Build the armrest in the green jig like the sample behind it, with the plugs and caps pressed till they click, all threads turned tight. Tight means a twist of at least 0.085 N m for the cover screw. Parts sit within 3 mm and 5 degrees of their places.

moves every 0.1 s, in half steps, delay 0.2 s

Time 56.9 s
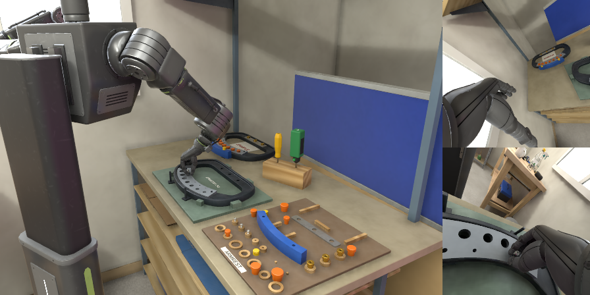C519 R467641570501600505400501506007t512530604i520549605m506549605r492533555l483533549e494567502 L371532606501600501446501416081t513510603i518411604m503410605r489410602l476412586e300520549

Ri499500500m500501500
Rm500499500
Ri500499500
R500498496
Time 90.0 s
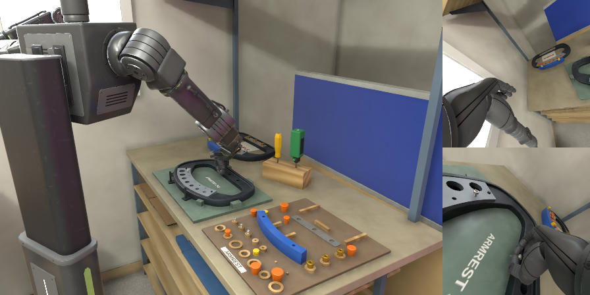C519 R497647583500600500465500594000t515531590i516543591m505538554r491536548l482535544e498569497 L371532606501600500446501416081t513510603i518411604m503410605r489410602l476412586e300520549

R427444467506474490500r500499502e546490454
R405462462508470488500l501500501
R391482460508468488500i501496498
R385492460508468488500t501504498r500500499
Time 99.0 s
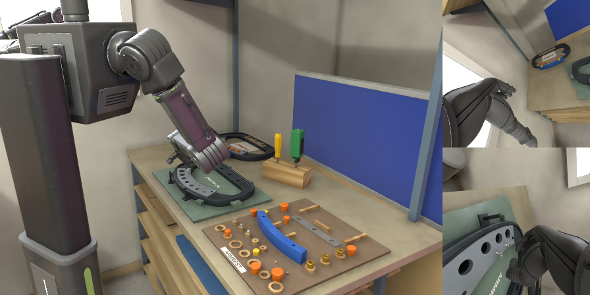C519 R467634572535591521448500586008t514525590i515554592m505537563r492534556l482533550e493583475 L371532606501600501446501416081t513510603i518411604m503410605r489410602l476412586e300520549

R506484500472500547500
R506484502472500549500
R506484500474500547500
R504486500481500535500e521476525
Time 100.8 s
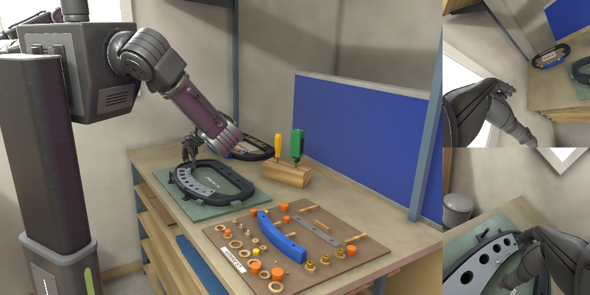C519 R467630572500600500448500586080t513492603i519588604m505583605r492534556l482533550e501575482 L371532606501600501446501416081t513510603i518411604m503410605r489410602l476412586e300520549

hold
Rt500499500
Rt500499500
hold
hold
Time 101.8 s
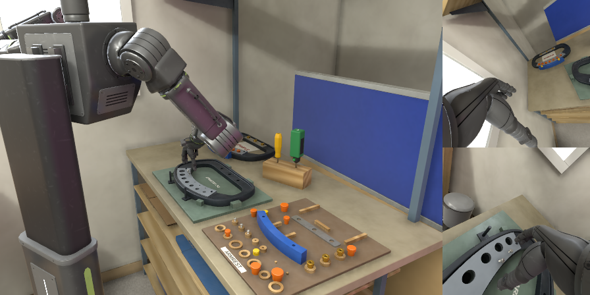C519 R467635571500600500448500585067t513500605i519578605m505581605r492534556l482533550e500576482 L371532606501600501446501416081t513510603i518411604m503410605r489410602l476412586e300520549

R500530496t500512500i500489500m500488500
Rt500513500i500488500m500488500
R502514494t500511500i500488500m500501500
Rt500510500i500492500
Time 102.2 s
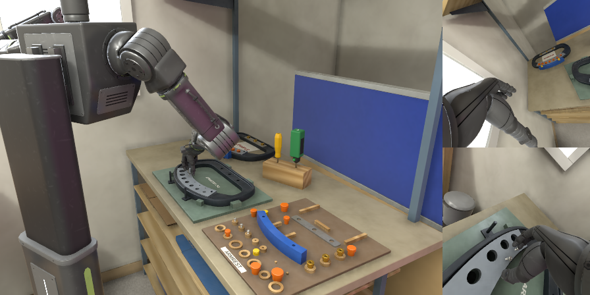C519 R466639572499600501448499585042t513513605i519564606m505571605r492534556l482533550e498577482 L371532606501600501446501416081t513510603i518411604m503410605r489410602l476412586e300520549

Rt500508500i500494500
Rt500503500m500501501
R502510496t500501500i500499500
Rt500503499i500498499m500497501r500500499l500500499
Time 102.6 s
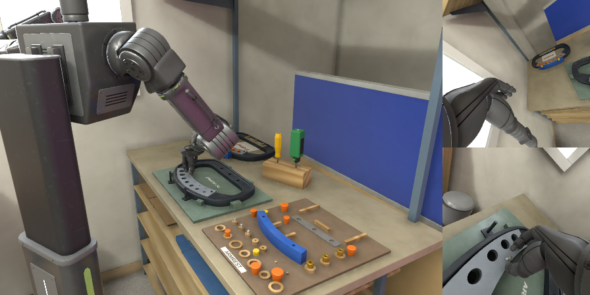C519 R466639571499600502448498586028t513523605i519555606m505573604r492534556l482533550e498578482 L371532606501600501446501416081t513510603i518411604m503410605r489410602l476412586e300520549

Rt500505498i500497499m500496501r500500497l500500498
Rt500499500i501500500m500499502
Ri500501500l500500498
hold
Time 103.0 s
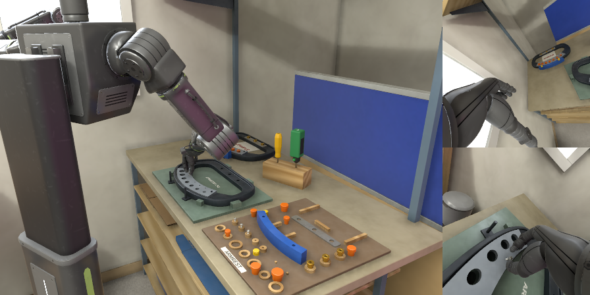C519 R466639572499600502448498586023t513526604i520553605m505572603r492534553l482533548e498578482 L371532606501600501446501416081t513510603i518411604m503410605r489410602l476412586e300520549

Rl501500500
hold
Rr500500501
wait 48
R500508492
R498508492
R498510492
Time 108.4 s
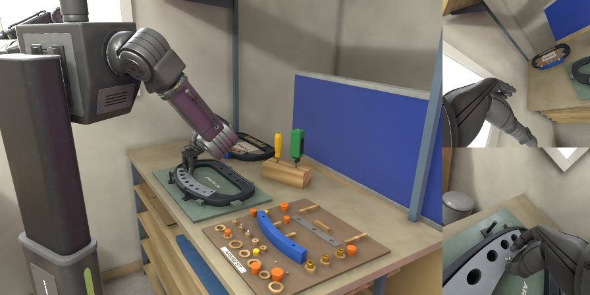C519 R466639571499600502448498586028t513522605i519554605m505572604r492534553l483533548e498578482 L371532606501600501446501416081t513510603i518411604m503410605r489410602l476412586e300520549

R498512492
hold
hold
hold
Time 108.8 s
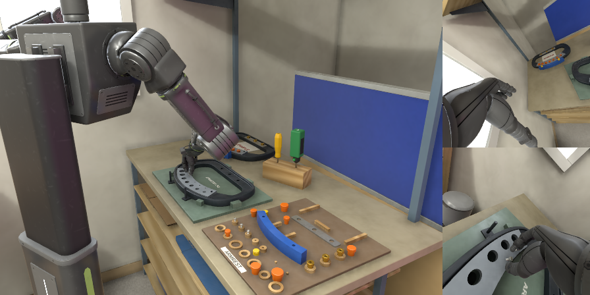C519 R466639571499600502448498586028t513522605i519554605m504572604r492534553l483533548e498578482 L371532606501600501446501416081t513510603i518411604m503410605r489410602l476412586e300520549

hold
R500512494
R500500498500500500500
hold
Rm501500501
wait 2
R500498498500500500500
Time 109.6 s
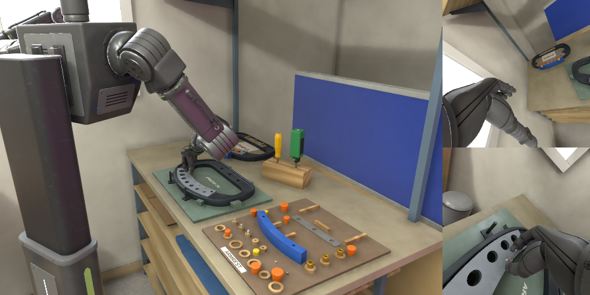C519 R466639571499600503449497586027t513522605i519554605m505571605r492534553l483533548e498578481 L371532606501600501446501416081t513510603i518411604m503410605r489410602l476412586e300520549

hold
hold
hold
Rt500501499i500499500m500500501
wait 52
R500500496498500500500
R502498494496500498500
R504490494494500498500
R508476498
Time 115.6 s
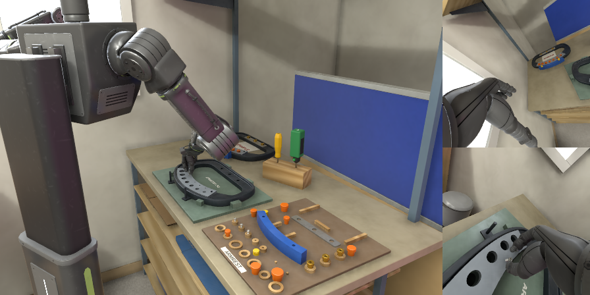C519 R466639571499600502449498586026t513523604i519553605m505571605r492534553l483533548e498578482 L371532606501600501446501416081t513510603i518411604m503410605r489410602l476412586e300520549

R514466503
R516460505
R512466504
R508476502t500501501m500495500r500500502l500500502
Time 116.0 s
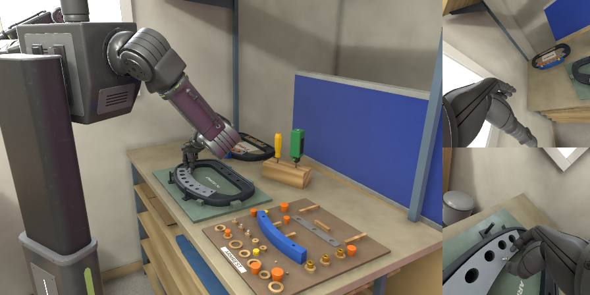C519 R468635572500600500449500586026t513523604i519553605m505571606r492534553l483533548e500576482 L371532606501600501446501416081t513510603i518411604m503410605r489410602l476412586e300520549

Rm500489500
Rt500502501m500488500
Rm500487499
Rt500502499m500500499
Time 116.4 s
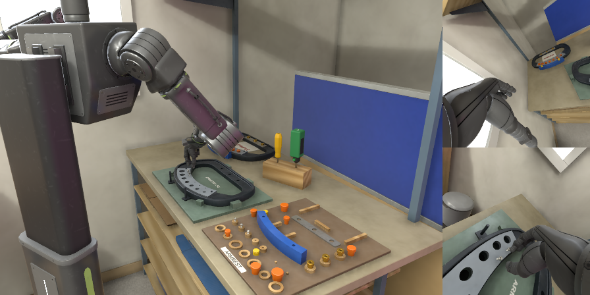C519 R469632572500600500449500586021t513524605i519553605m505562606r492534555l482533550e501576482 L371532606501600501446501416081t513510603i518411604m503410605r489410602l476412586e300520549

Rt500502499m500502499r500500499l500500499
R498508496t500501500i500501501m500499500r499500500l500499500
R492524492t500501500i500501500r500500499l500500499
R488534490
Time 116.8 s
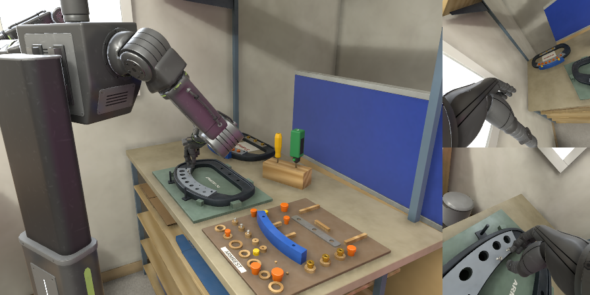C519 R469632572500600500449500586017t513526604i519553605m505560605r492534555l482533549e501576482 L371532606501600501446501416081t513510603i518411604m503410605r489410602l476412586e300520549

R488538490
R492532494t500498500m500497500r500500501l500500501
R496528496
R498522496
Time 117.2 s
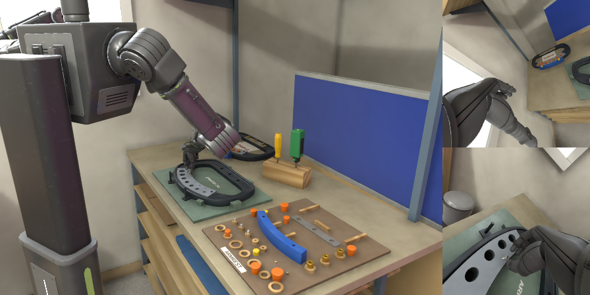C519 R467638571500600500449500586015t513527604i519554605m505555605r492534555l482533549e499577482 L371532606501600501446501416081t513510603i518411604m503410605r489410602l476412586e300520549

hold
hold
hold
R500500498
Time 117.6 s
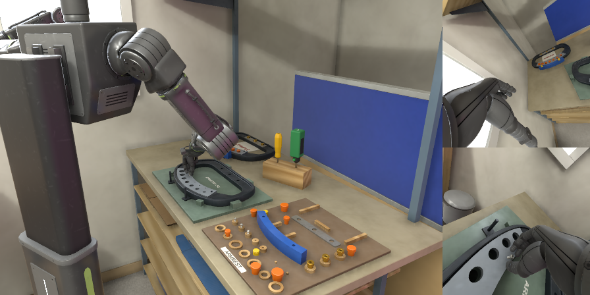C519 R467640571500600500449500586016t513525604i519554605m505553605r492534556l482533550e498578482 L371532606501600501446501416081t513510603i518411604m503410605r489410602l476412586e300520549

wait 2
Rt500504500i500497500m500495500
hold
Ri500497500m500495500
Rt500504500i500496500m500495500
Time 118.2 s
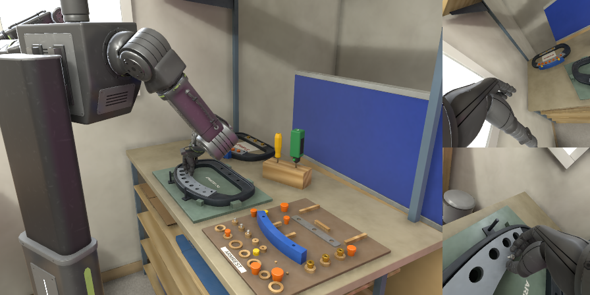C519 R467641571500600500449500586010t513528604i519552605m505549605r492534556l482533550e497578482 L371532606501600501446501416081t513510603i518411604m503410605r489410602l476412586e300520549

Rt500504500m500495500
Ri500496500m500495500
Rt500504500i500496500m500496500
Rt500501500i500499500m500500499
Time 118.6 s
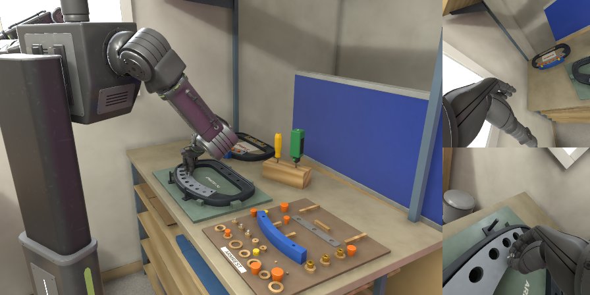C519 R467641571500600500449500586003t513531604i520549605m505544605r492534556l482533550e497578482 L371532606501600501446501416081t513510603i518411604m503410605r489410602l476412586e300520549

Ri500501499r500500499l500500499
Rt500503499i500499499m500499499
Rm500498500r500500498
Ri500498500
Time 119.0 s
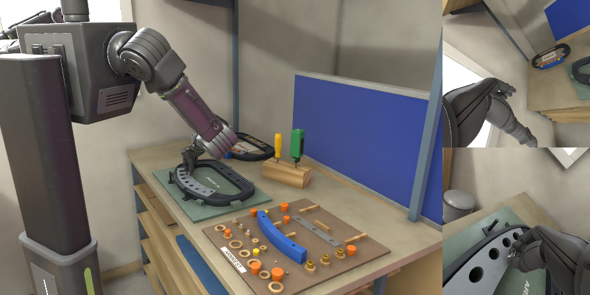C519 R467641571500600500449500586001t513532604i520548605m505543604r492534555l482533549e497578482 L371532606501600501446501416081t513510603i518411604m503410605r489410602l476412586e300520549

Rl501500499
hold
hold
hold
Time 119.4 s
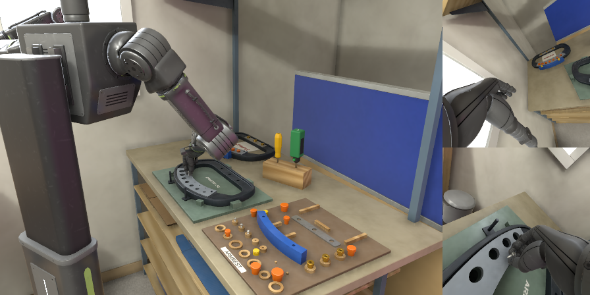C519 R467641571500600500449500586000t513533604i520547605m505542605r492534554l482533549e497578482 L371532606501600501446501416081t513510603i518411604m503410605r489410602l476412586e300520549

hold
R502500498
hold
R502502498
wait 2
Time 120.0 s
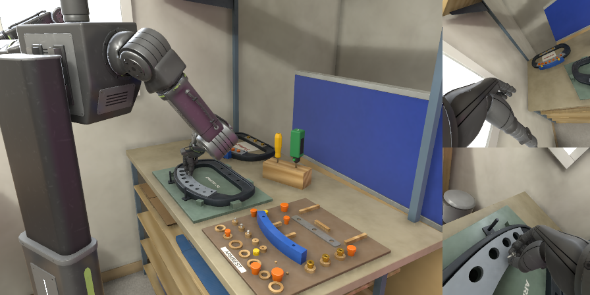C519 R467641571500600500449500586000t513533604i520547605m505542605r492534554l482533548e497578482 L371532606501600501446501416081t513510603i518411604m503410605r489410602l476412586e300520549

hold
hold
R500500498
hold
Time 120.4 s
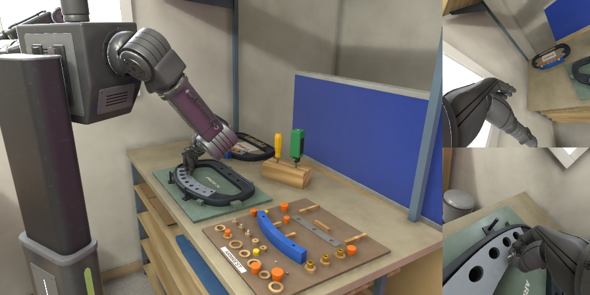C519 R467641571500600500449500586000t513533604i520547605m505542605r492534554l482533548e497578482 L371532606501600501446501416081t513510603i518411604m503410605r489410602l476412586e300520549

R498502498
hold
hold
R500502496
hold
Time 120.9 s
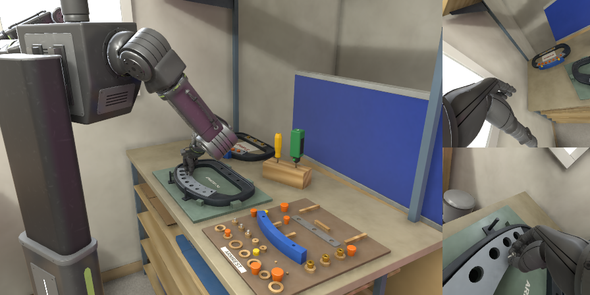C519 R467641571500600500449500586000t512533604i520547605m505542605r492534554l482533548e497578483 L371532606501600501446501416081t513510603i518411604m503410605r489410602l476412586e300520549

hold
R500498498
hold
hold
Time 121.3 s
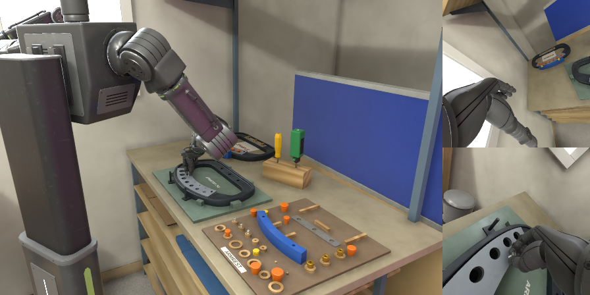C519 R467641571500600500449500586000t512533604i520547605m505542605r492534554l482533548e497578483 L371532606501600501446501416081t513510603i518411604m503410605r489410602l476412586e300520549

hold
hold
hold
hold
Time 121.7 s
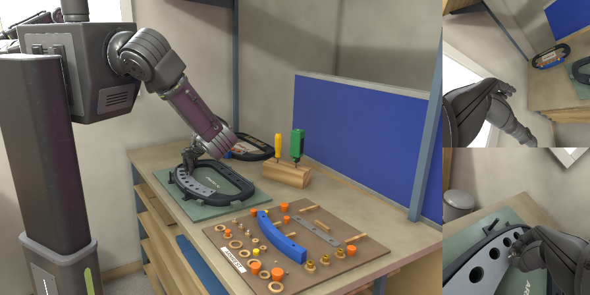C519 R466641571500600500449500586000t512533604i520547605m505542605r492534554l482533548e497578483 L371532606501600501446501416081t513510603i518411604m503410605r489410602l476412586e300520549

R502500496t500501500
Rt500499500i500501500m500501500
Rt500498500i500502500m500502500
Rt500497500i500503500m500503500
Rt500496500i500503500m500503500
Rt500494500i500505500m500507500
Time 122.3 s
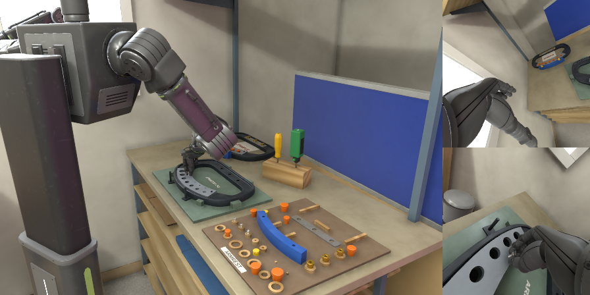C519 R467641571500600500449500586002t512532604i520549605m505544605r492534554l482533548e497578482 L371532606501600501446501416081t513510603i518411604m503410605r489410602l476412586e300520549

R500498498t500493500m500508500r500500501l500500501
Rt500493501
Rt500494501r500500502
Rt500498501m500502501l500500501
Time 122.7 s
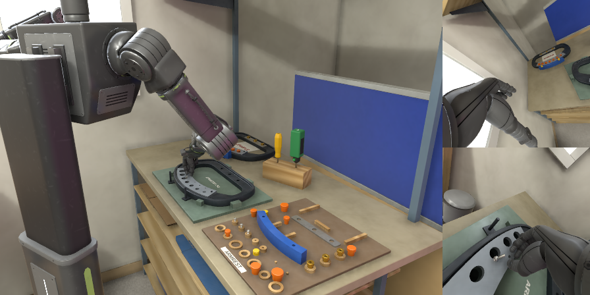C519 R467641571500600500449500586013t512526604i520553605m505551604r492533554l482533549e497578482 L371532606501600501446501416081t513510603i518411604m503410605r489410602l476412586e300520549

Ri500499500m500502501
Rm500503501
R500500498m501503501
hold
